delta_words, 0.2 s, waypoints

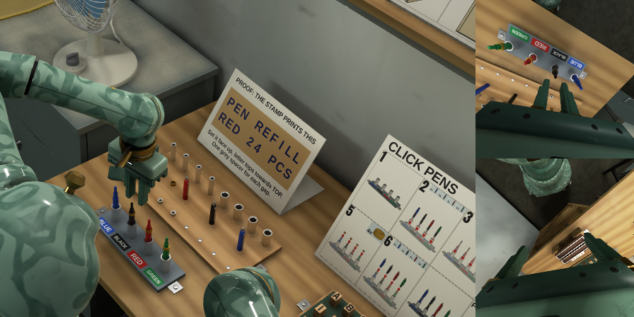R 78 915 511, 0 100 0, -21 0 98, 110. L -95 1041 994, -1 100 0, -82 -1 57, 22. Base. Camera 1159, 7 68 73, 99 -10 0

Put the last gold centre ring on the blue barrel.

R away 1 L right 16 up 3 away 31 cw 10 B500500500
